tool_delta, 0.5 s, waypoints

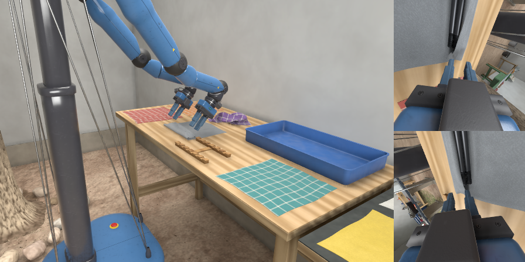R -4 423 1308, -54 77 -35, 64 64 42, 26. L -121 424 1488, -54 77 -34, -64 -64 -42, 26. Base. Camera 478, 0 32 95, 100 -1 0

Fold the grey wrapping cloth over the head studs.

R500510465487499500500 L500490464513500500500 B500500500
